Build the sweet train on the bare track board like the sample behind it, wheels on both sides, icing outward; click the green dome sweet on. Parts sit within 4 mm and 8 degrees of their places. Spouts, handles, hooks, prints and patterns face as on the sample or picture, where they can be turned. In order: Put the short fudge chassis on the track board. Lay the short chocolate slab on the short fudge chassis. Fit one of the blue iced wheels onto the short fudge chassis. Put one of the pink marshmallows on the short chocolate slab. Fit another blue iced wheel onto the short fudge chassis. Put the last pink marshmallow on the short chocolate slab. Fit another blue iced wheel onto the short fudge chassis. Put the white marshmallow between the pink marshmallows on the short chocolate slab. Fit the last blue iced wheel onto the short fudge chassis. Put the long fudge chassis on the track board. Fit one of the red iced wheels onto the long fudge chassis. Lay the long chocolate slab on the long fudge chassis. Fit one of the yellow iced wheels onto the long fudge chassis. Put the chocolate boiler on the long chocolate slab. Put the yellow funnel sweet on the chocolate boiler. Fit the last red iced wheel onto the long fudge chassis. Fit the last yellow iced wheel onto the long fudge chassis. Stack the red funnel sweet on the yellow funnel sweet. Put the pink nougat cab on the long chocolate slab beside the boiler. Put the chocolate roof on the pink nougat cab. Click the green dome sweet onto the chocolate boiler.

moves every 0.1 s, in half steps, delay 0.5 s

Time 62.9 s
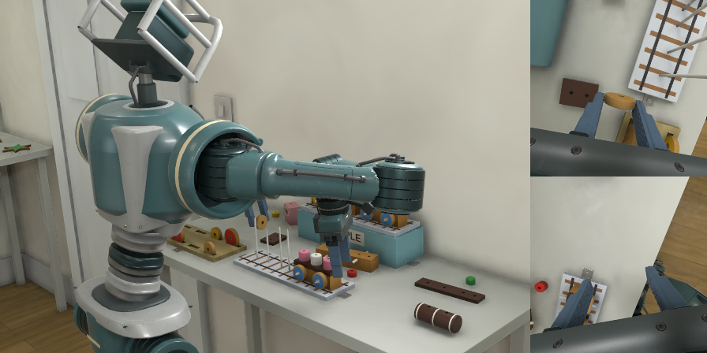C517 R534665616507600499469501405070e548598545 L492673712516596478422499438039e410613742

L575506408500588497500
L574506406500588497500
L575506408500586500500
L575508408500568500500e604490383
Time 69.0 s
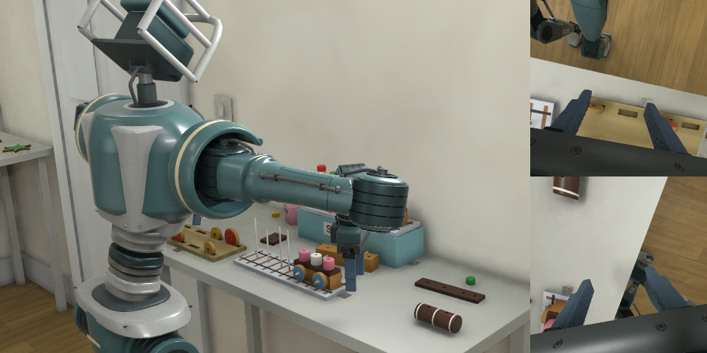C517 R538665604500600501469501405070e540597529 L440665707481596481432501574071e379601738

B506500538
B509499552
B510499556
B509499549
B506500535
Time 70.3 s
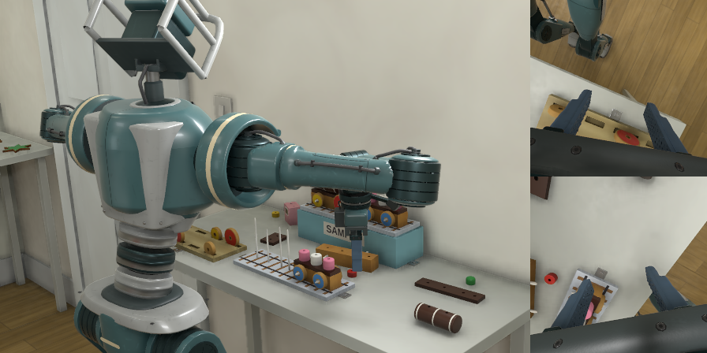C517 R542665627500600501488501401070e558597555 L426665710485596478419501559071e360601728

R500506544500510497497 L504502510500462500497
R499508564499516493500 L504502510500444500500
R499512583497524491497 L505502511500428500500
R498514595499530490500 L507502513500418500500
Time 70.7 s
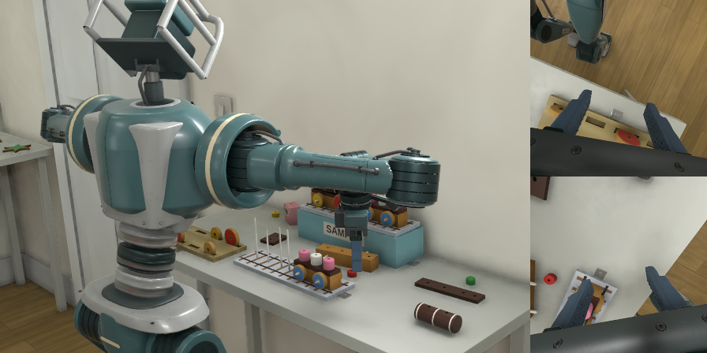C517 R542665628500600501488501401067e558597556 L426665710485596478419501558068e359601728

R498514600499534490497 L508502514500412500500
R498514600496534490500 L505502514500410500500
R499514602496532490500 L507500516500408500500
R498514600496532490500e485506618 L505502517499408501500
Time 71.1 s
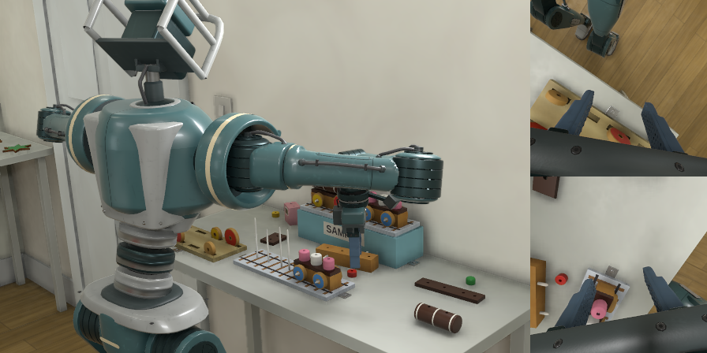C517 R542667638503600500480500402061e563599571 L426665712492596474405501531065e355600725

R498516598496528490500 L506502519499410501500
R498516589496522493500 L505502517500410500500
R499518572499512496500 L505500517500410500500
R500518552 L504502519500408500500
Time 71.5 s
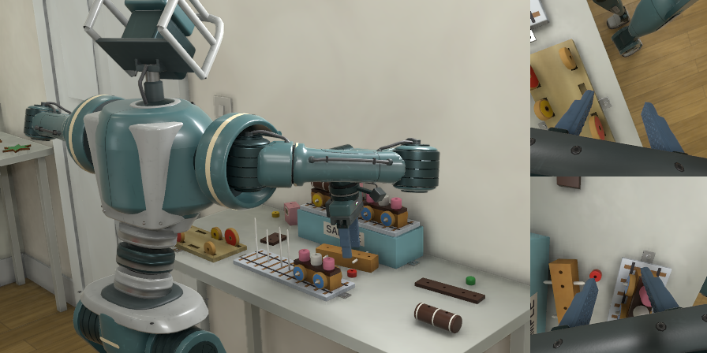C517 R541670659509599495457500410058e564602596 L428666715509596474405500468065e349596720

R499520528 L502502520500408500500
R498518510 L501502521499408501500
R500512500 L502502520499410501500
L501502521500410500500
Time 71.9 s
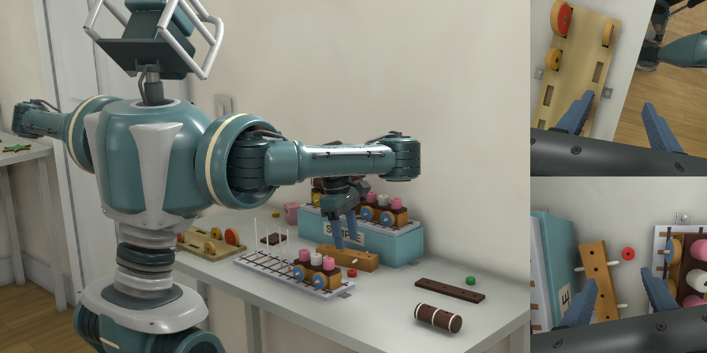C517 R541673678514599490441500419058e559604616 L429666719522596485444500417065e344593715

L499502520500412500500
L498502521500418500500
L499508531500442500500
L500514541499468499500
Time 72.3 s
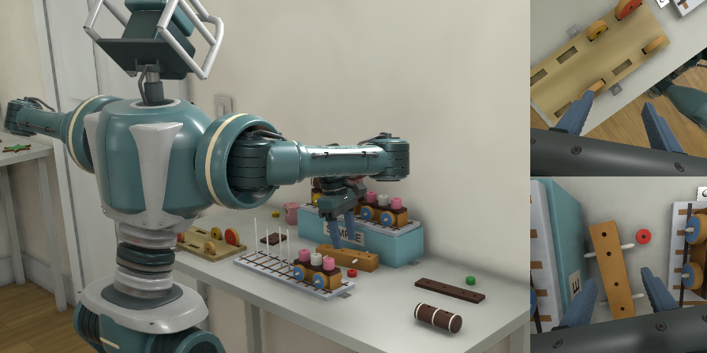C517 R541676683514599490441501420058e557606620 L429667723526596501506499400065e343592714

L499518531
L500520514
hold
hold
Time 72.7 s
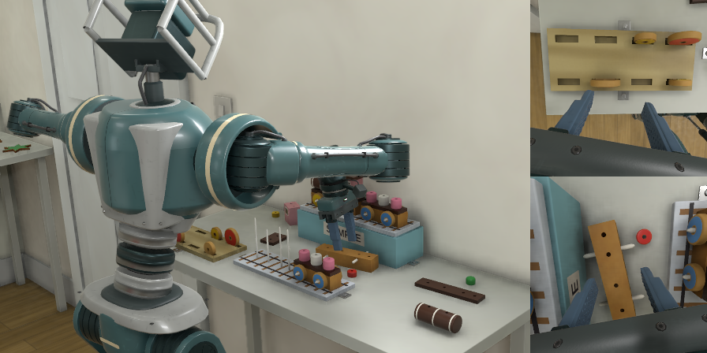C517 R541677683514599491441501419058e557606619 L429667727521597515561499421065e345594716

L500500500
hold
hold
R500508503
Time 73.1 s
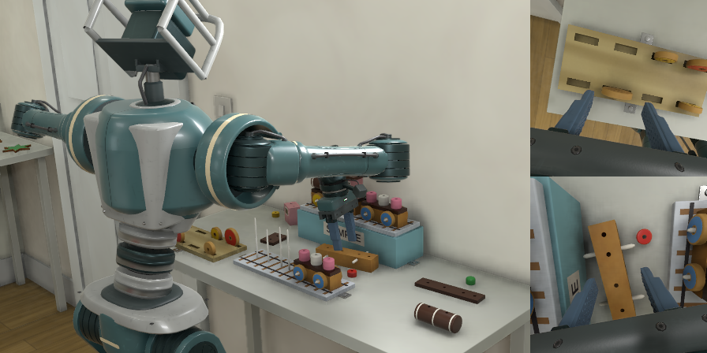C517 R541677683514599491441501419058e557606619 L429671733520596517567498426065e346595717

R501520504
R501532504
R501538501500502500497
R501532501500502500496
R499522501
R499510501500498500497
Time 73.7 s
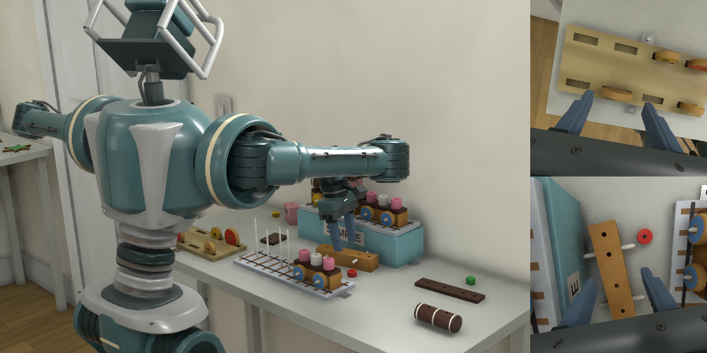C517 R541678684514599491441501420058e557607620 L429671733520596517567498426065e346595717

R500504500
R500500500500500500497
R500500500
R500500500500500500497
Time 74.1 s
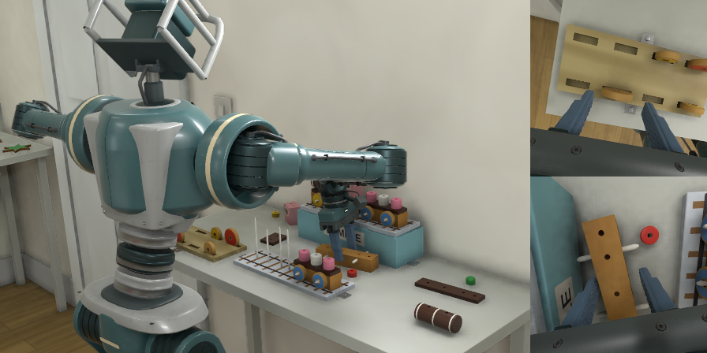C517 R541685684514599490440501420054e556610621 L429671733520596517567499426065e346595717

hold
R500500500500500500497
hold
R500500500500500500497
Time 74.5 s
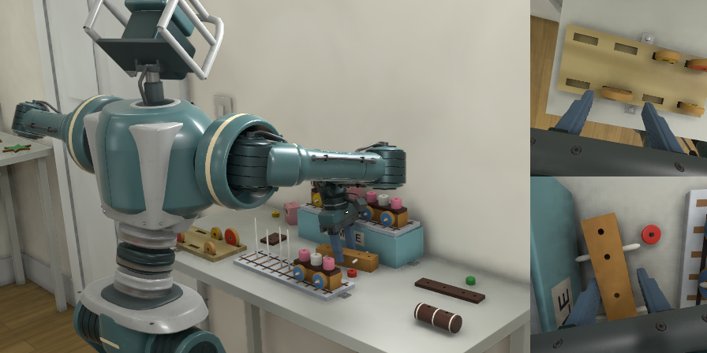C517 R541685684514598490440501420048e556610621 L429671733520596517567499426065e346595717

hold
R500500500500500500497
hold
hold
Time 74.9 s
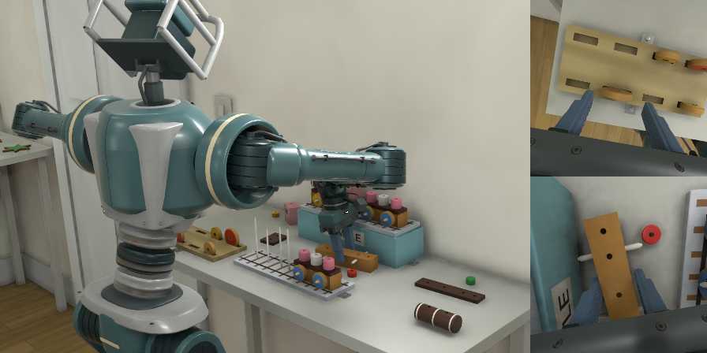C517 R541685684514598490440501420042e556610621 L429671733520596517567498426065e346595717

hold
R500498500
R500490500
R497478500
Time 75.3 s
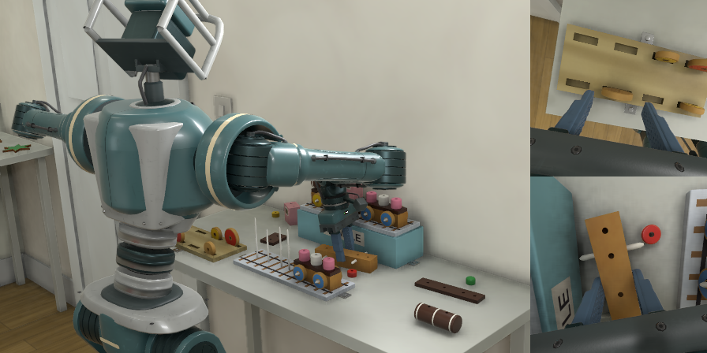C517 R541685684514598490440501420037e556610621 L429671733520596517567498426065e346595717

R487468501
R470460500
R445448502500504500500
R423436503500510500500
R409426503500514500500
R400422501500516500500
R395420502500516500500
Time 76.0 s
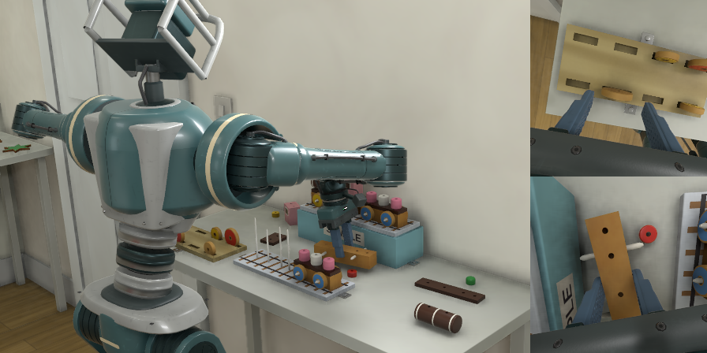C517 R539681684514599490440501420037e556608621 L429671733520596517567499426065e346595717

R398422502499516501500
R405430501499514501500
R416444501500510500500
R436470502500506500500
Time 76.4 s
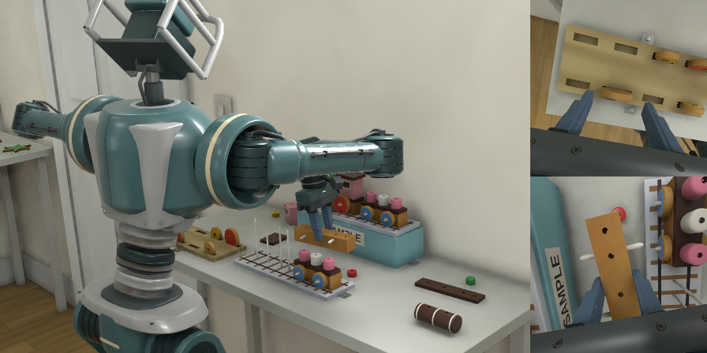C517 R523667684514599490435501424037e553603628 L429671733520596517567499426065e346595717

R458494501
R479514501
R492522500
R500516500
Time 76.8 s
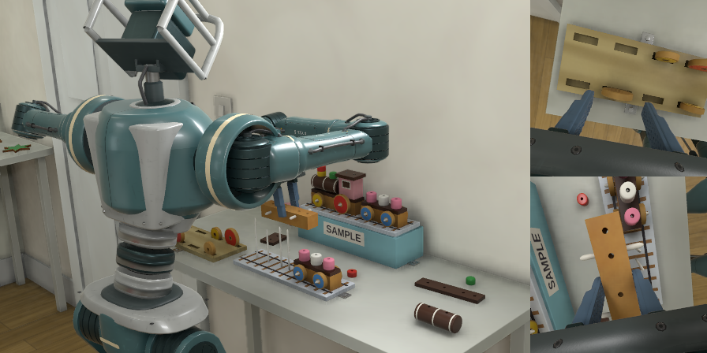C517 R502652685512599488427501432037e546597638 L429671733520596517567499426065e346595717

hold
hold
hold
R501504501 L499508499500498503500
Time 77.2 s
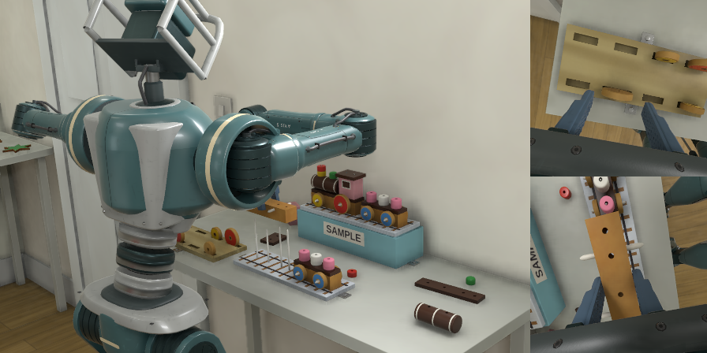C517 R494651685512599488426501433037e543598641 L429671733520596517567498426065e346595717

R501510501 L499518499
R503516500 L500532500
R500522500 L500542500
R499536499 L501544499
R499550499 L500540500500500500497
